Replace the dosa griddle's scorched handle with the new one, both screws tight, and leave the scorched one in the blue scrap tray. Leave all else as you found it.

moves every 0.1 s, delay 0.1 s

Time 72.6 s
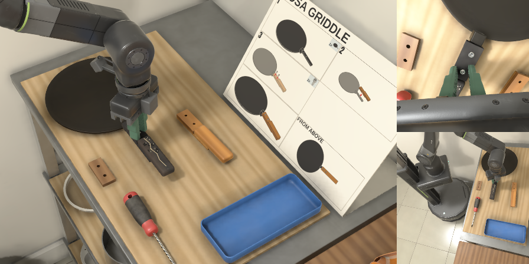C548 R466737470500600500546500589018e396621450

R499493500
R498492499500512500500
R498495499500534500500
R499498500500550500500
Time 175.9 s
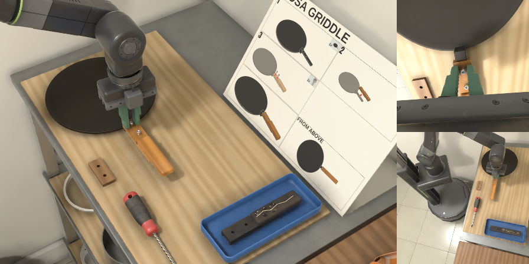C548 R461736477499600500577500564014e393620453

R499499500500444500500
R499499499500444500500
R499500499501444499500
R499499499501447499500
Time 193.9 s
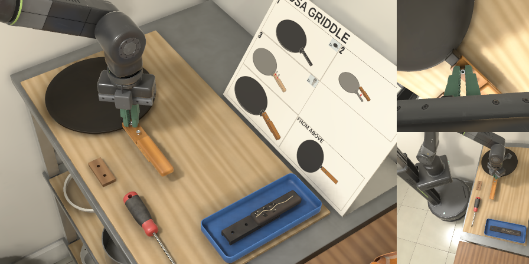C548 R461737477500600501597500477008e393620453

R498499500500556501500
R498499500500556501500
R498499500500556500500
R498499500500556500500
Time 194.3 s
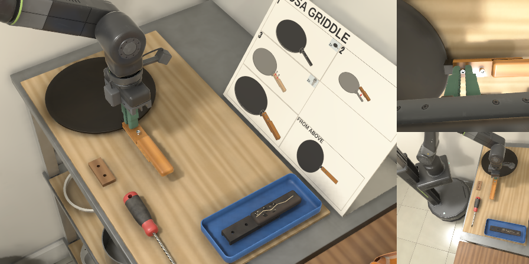C548 R461737477500600500550500413008e393620453

R498499500500556500500
R498499500500556501500
R498499500500556501500
R498499500500556500500
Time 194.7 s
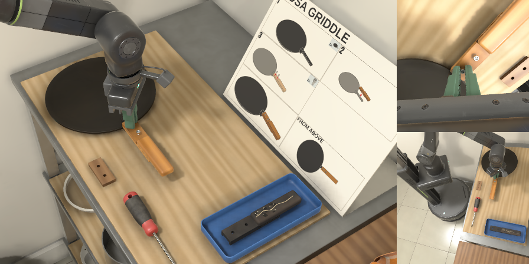C548 R462737477500600500470500405008e393620453

R498499500500556500500
R498499500500556500500
R498499500500556500500
R498499500500556500500
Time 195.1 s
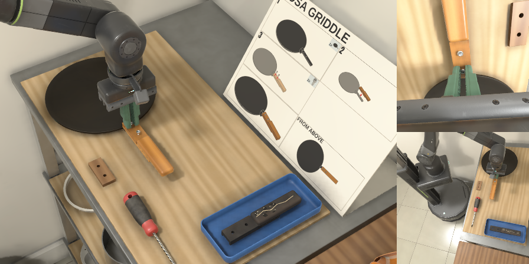C548 R461737477500600500410500457008e393620453

R498499500500556500500
R498499500500556500500
R498499500500553500500
R498499500500541500500
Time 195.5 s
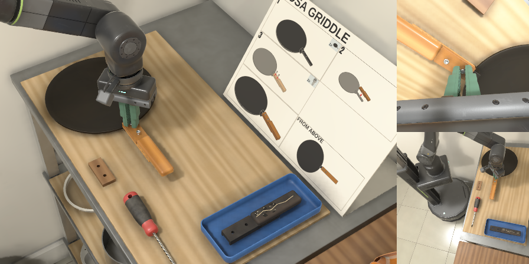C548 R461737477500600500407500538008e393620453

R499499500500527500510
R499499500500513500506
hold
hold
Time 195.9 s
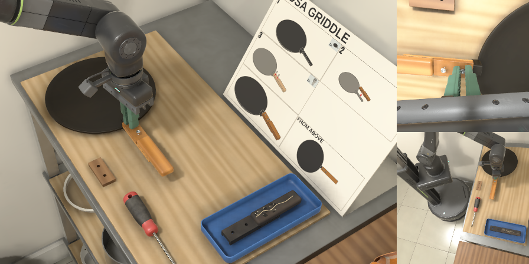C548 R461737477499600500432500573008e393620453

R498499500500496500500
R498499499500477500500
R499499499500456500500
R499499499501446499500
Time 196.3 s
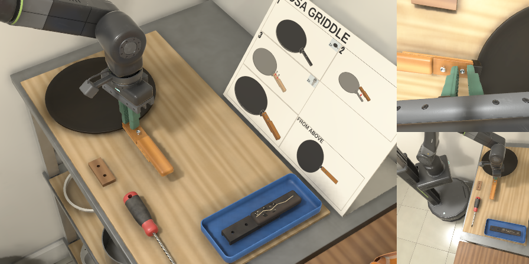C548 R461737477499600500417500556014e393620453

R499499500501444500500
R499499500500444500500
R499499500500444500500
R498499499500444500500
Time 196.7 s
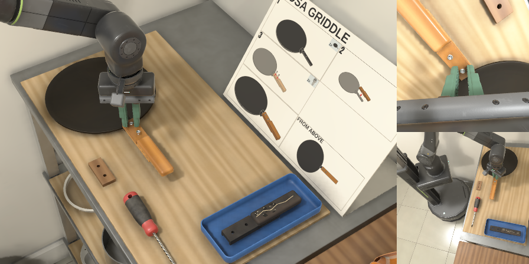C548 R461737477499600500401499488014e393620453

R499499499500444499500
R499499500500444499500
R499499500500444500500
R499499500500444500500
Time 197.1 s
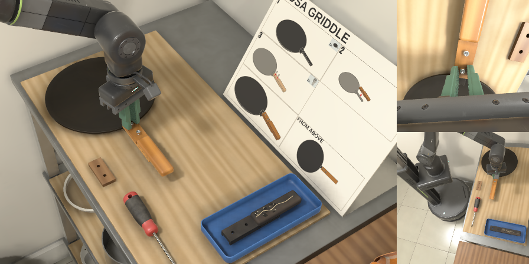C548 R461736477500600500450500413014e393620453

R499499499500444500500
R499499499500444500500
R499499500500445500500
R499499500500444500500
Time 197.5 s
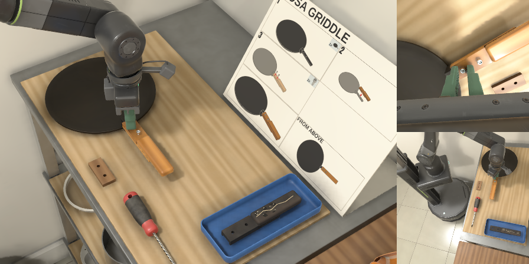C548 R461736477500600500520500402014e393620453

R498499500500444500500
R498499499500444500500
R499499500500444500500
R499499500500444500500
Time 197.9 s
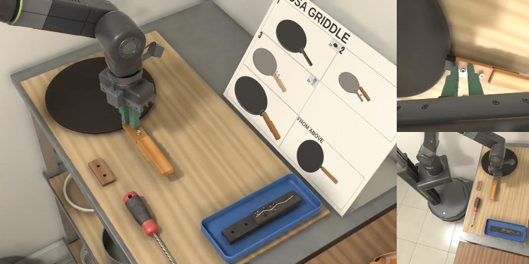C548 R461736477500600500585500448014e393620453

R499500500500444500500
R499500499500444499500
R499499499501444499500
R498499499500444500500
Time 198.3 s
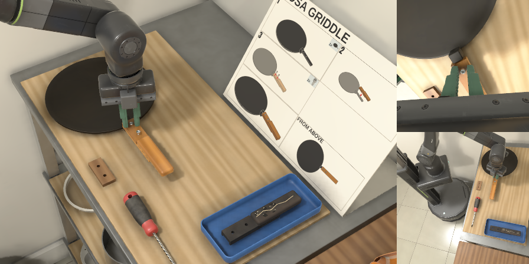C548 R461737477500600500596500527014e393620453

R499499500500444500500
R499499500500444500500
R499499500500444500500
R499499499500444500500
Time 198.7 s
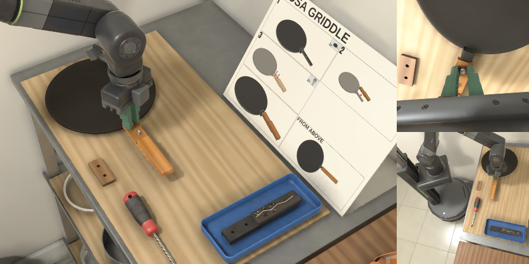C548 R461737477499600500545500589014e393620453

R499499500501447500500
R499500500501459500500
R499500500500474499500
R498500499500487499500
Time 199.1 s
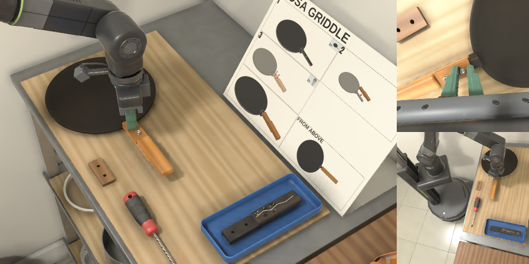C548 R461737477499600500474500596014e393620453

hold
hold
R499499500500500500486
hold
hold
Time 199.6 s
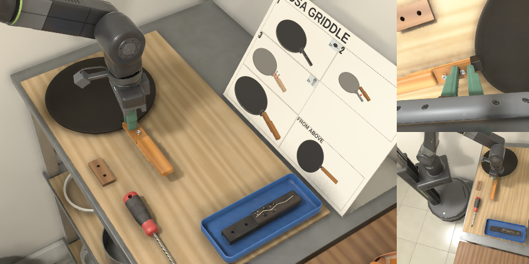C548 R461737477500600500462500593014e393620453

hold
hold
hold
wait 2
R499499500500523500500
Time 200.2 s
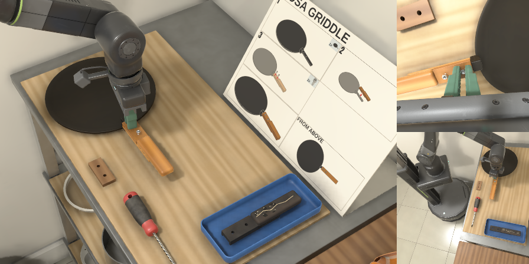C548 R461737477500600500462500593008e393620453

R499499500500546500500
R499499500500556500500
R499499500500556500500
R499499499500556500500
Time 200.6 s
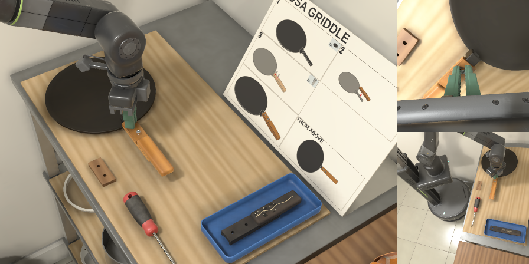C548 R461737477500600500525500597008e393620453

R499499499500556500500
R499499499500556500500
R499499499500556500500
R499499499500556500500
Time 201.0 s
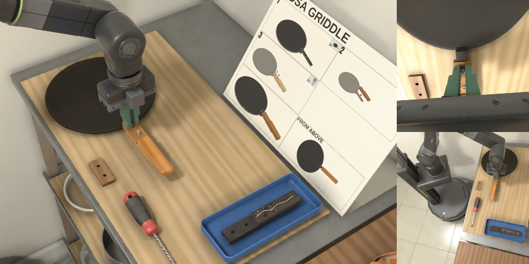C548 R461737477500600500588500547008e393620453

R499499499500556500500
R499499499500556500500
R498499499500556501500
R498499499500556501500
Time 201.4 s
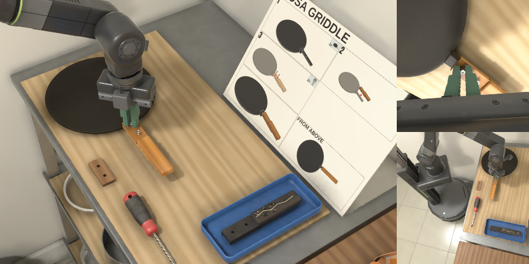C548 R461737477500600501595500467008e393620453

R498499499499556501500
R498499499499556501500
R498499499500556500500
R498499499500556500500
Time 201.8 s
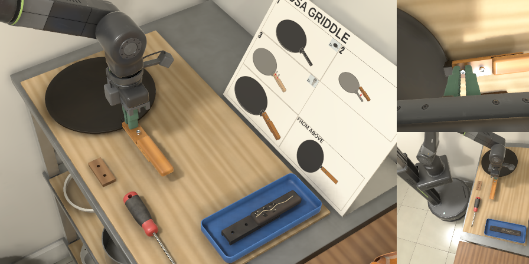C548 R462737477500600500531500405008e393620453

R498499499500556500500
R498499499500556501500
R498499500500556501500
R498499500500556500500
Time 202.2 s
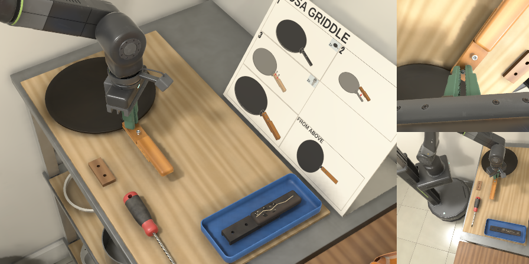C548 R462737477500600500451500413008e393620453

R498499500500555500500
R498499500500555500500
R498499500500556500500
R498499500500556500500
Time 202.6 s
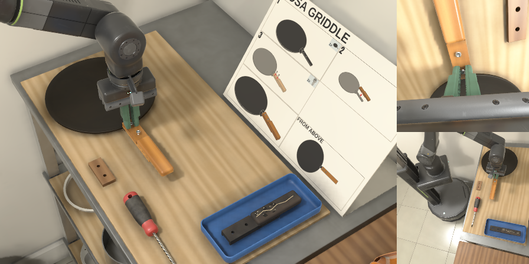C548 R461737477500600500406500466008e393620453

R498499500500556500500
R499499500500556500500
R499498500500554500500
R499498500500541500500
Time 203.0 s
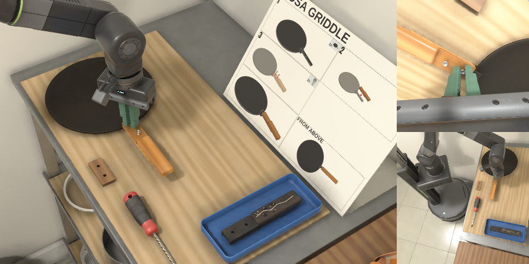C548 R461737477500600500416500554008e393620453

R499498500500526500510
R499498500500513500506
hold
hold
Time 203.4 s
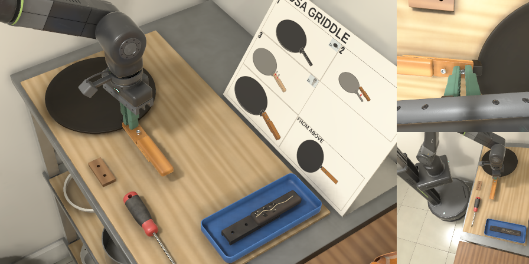C548 R461737477499600500432500573008e393620453

hold
hold
R498500500500496500500
R498500500500477500500
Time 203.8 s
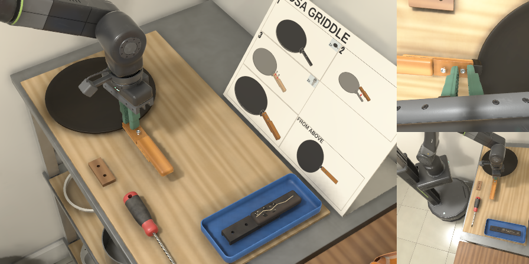C548 R461737477499600500431500573014e393620453

R499499499501457500500
R499499499501447500500
R499499499500444499500
R499499500500444499500
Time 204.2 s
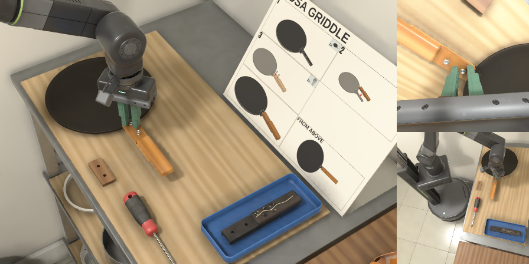C548 R461737477499600500402499519014e393620453

R499499500500444500500
R499499500500444500500
R499500500500444500500
R499499499500444500500
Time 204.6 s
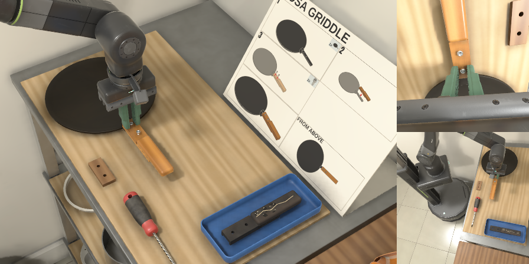C548 R461737477500600500419500441014e393620453

R499499499500444500500
R498499499500444500500
R498499500500444500500
R499499500500444500500
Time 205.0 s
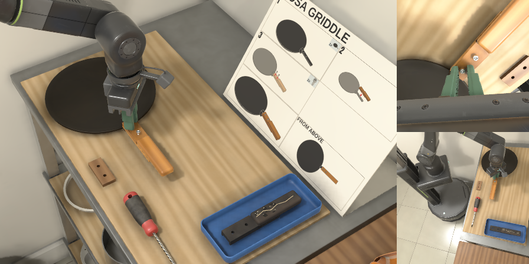C548 R461737477500600500489500401014e393620453

R499499500500444500500
R499499500500444500500
R499499500501444500500
R499499499501444500500
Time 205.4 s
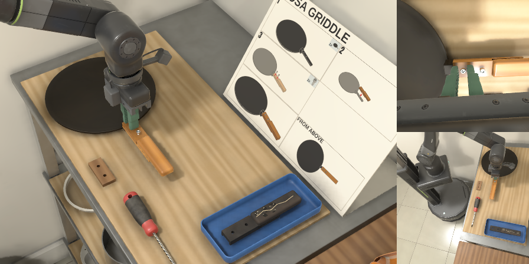C548 R461737477500600500565500424014e393620453

R499499499500444499500
R499499500500444499500
R498499500500444500500
R499500499500444500500
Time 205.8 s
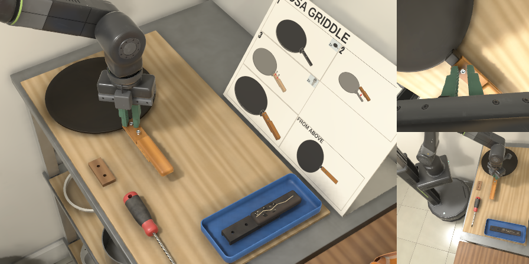C548 R461737477499600500600501507014e393620453

R499500499500444499500
R499499500500444499500
R498499500500444500500
R499499500500444500500
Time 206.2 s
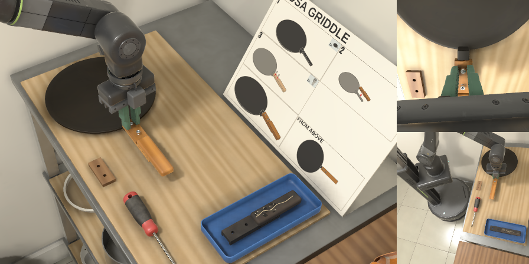C548 R461737477500600500570500571014e393620453

R499499499500444500500
R499499499500444500500
R499499500500447500500
R499499500501459500500
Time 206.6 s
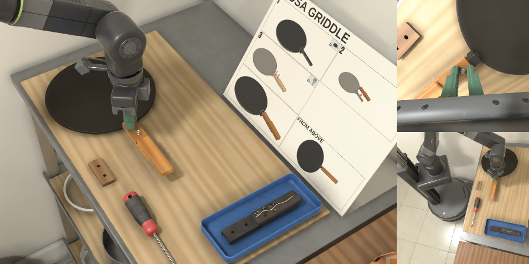C548 R461737477499600500496500600014e393620453

R499499500501474500500
R499499499500487499500
hold
hold
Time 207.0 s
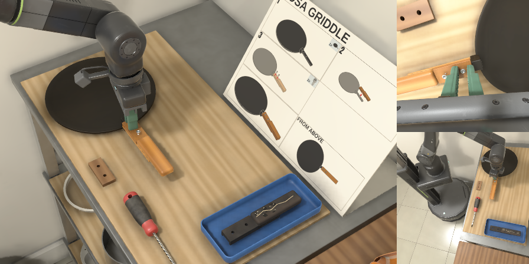C548 R461737477500600500462500593014e393620453

R499499500500501500486
hold
hold
hold
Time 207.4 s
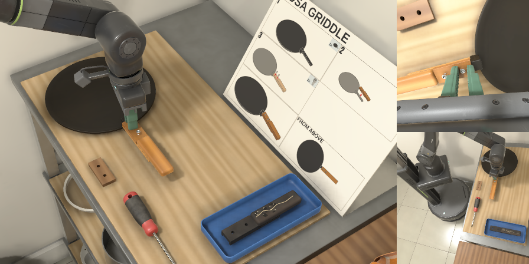C548 R461737477500600500463500593014e393620453

hold
hold
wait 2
R498499499500522500500
R498499499500545500500
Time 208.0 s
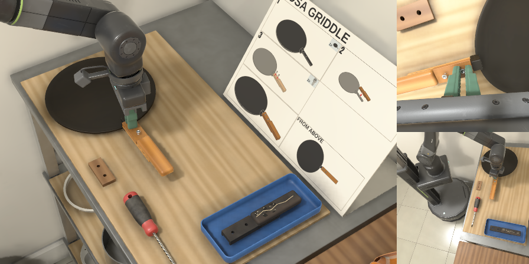C548 R461737477500600500466500594008e393620453

R498499500500555500500
R498499500500556500500
R498499500500556500500
R498499500500556500500
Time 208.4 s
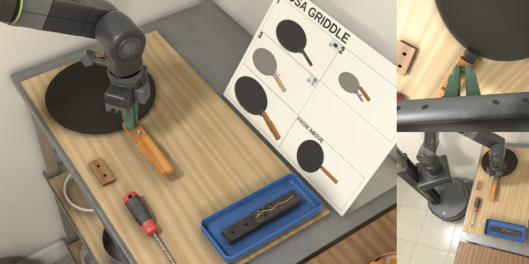C548 R461737477500600500544500590008e393620453

R498499500500556500500
R498499500500556500500
R499499500501556500500
R499499500501556500500
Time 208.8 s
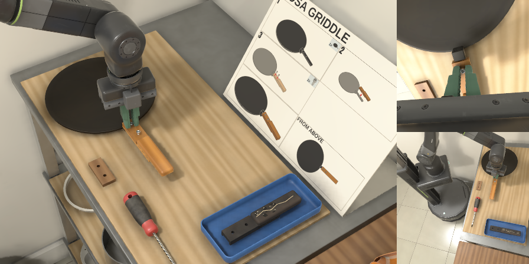C548 R461737477500600500598500519008e393620453

R499499500500556500500
R499499500500556501500
R499499500500556500500
R499499500500556500500
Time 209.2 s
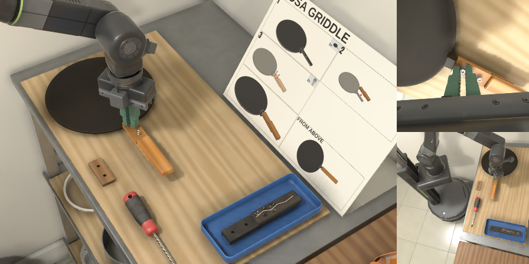C548 R461737477499600500586500449008e393620453

R499499500500556500500
R499499500501556500500
R499499500500556500500
R499499500500556500500
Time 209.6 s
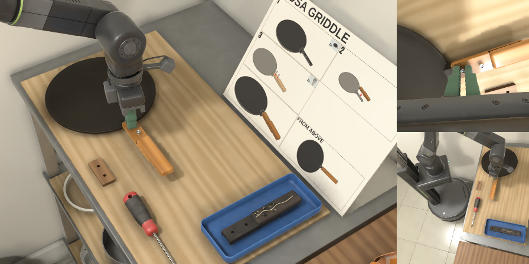C548 R461737477500600500521500402007e393620453

R499499500500556500500
R499499500500556500500
R499499500500556500500
R499499499500556500500
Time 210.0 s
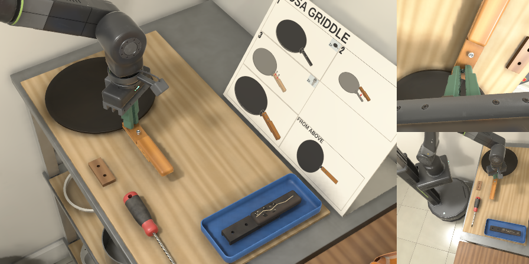C548 R461737477499600500443500418007e393620453

R499499499500556499500
R499499499500556499500
R499499500500556500500
R498499500500556500500
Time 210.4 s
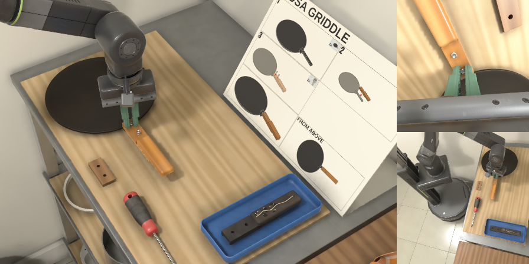C548 R461737477500600500400500497007e393620453

R498499500500556500500
R499499499500553500500
R499499499500541500500
R499499499500527500510
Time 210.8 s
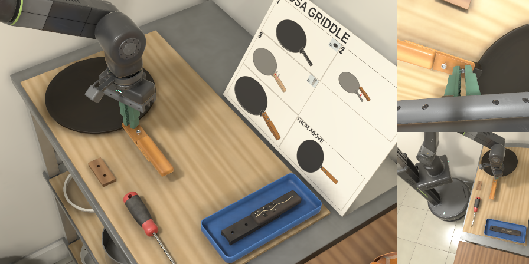C548 R461737477500600500424500565007e393620453

R498499500500513500506
hold
R498499500500501500500
hold
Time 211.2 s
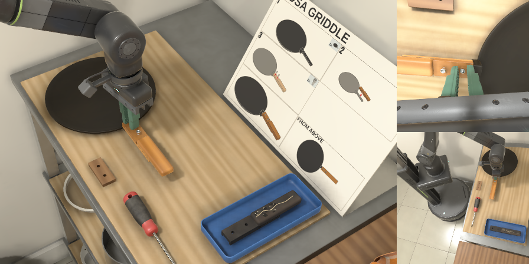C548 R461737477500600500432500573013e393620453

R499499499
hold
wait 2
R499492500
R499484499500499500500
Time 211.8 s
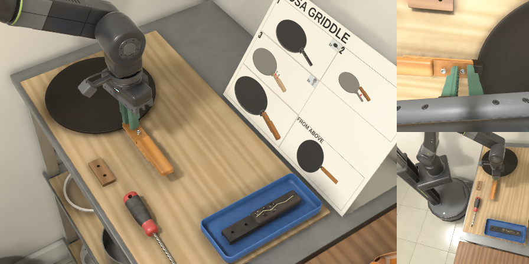C548 R461737477500600500432500574013e393620453

R500480497500494500500
R502482495500488500500
R504488493500485500500
R504493492500484500500
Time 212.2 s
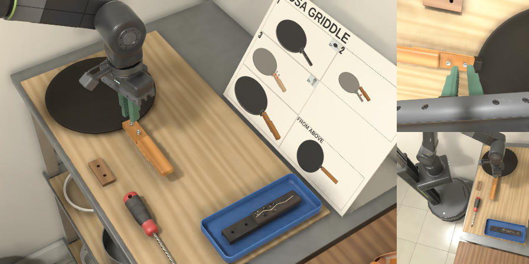C548 R462729476500600500424500565013e391618450

R503496492500483500500
R503497492500483500500
R504498492500483499500
R504499492500484499500
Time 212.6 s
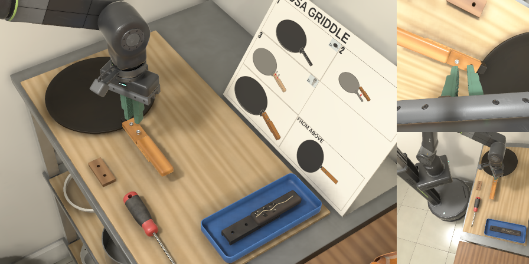C548 R464728472499600500410499544013e391618449

R502502494500488500500
R501505496500489500500
R500504498500474500500
R499501499500455500500
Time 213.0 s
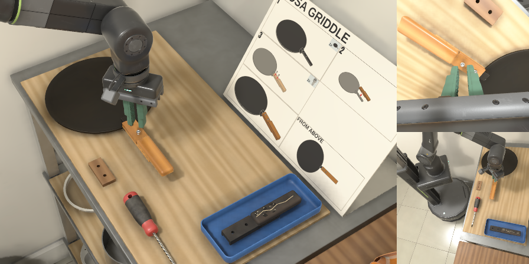C548 R466730470500600500401500517013e393618448

R499499500500445500500
R499499500500444500500
R498500500500444500500
R498500500500443500500
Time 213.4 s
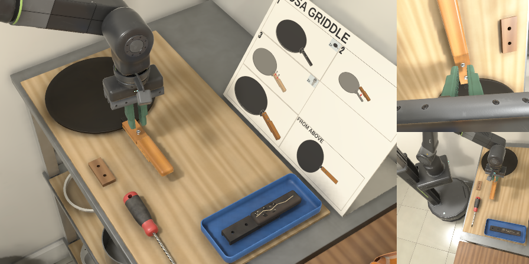C548 R466730470499600500414499448013e393618448

R499499500500443500500
R499499500501444500500
R499499500501444500500
R499499499500443499500
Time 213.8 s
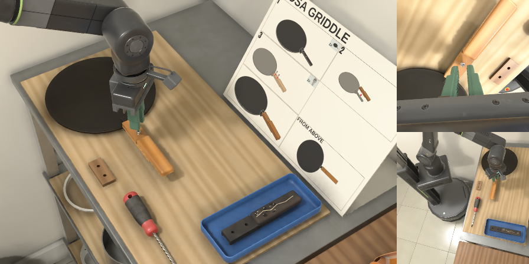C548 R466730470499600500480500402013e393618448

R499499499500443499500
R498499500500444500500
R498499500500444500500
R499499500500444500500
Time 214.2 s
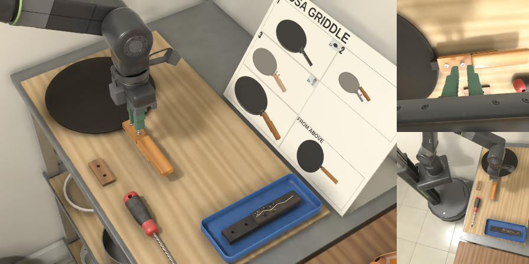C548 R466730470500600500559500420013e393618448

R499499500500443500500
R499499500500443499500
R499499500500444499500
R498499499500448500500
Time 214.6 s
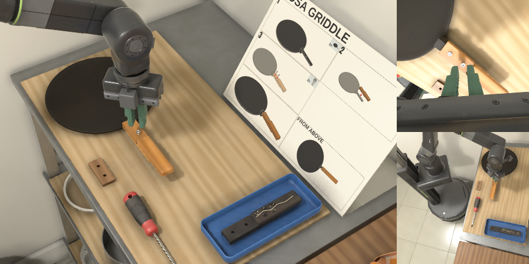C548 R466730470500600500600500500013e392618448

R499499499500466500500
hold
R499499500
hold
